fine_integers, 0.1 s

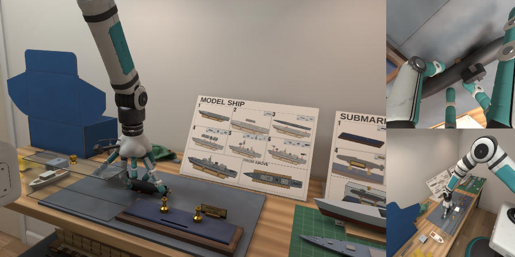R 586 40 42, 7 0 -100, 100 7 7, 44, tips 0 -29 146, 113 -36 129, 18 25 146, -18 24 147, -113 -37 129. Camera -43 -455 421, 87 43 -26, 45 -89 5
58645,4024,4218,21087,22648,729,4416,0,-2944,14631,11278,-3639,12932,1795,2502,14642,-1764,2428,14652,-11292,-3691,12899

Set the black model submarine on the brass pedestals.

58764,4056,3699,21075,22639,750,4412,0,-2962,14630,11189,-3626,12936,1726,2428,14626,-1778,2424,14673,-11226,-3682,12906
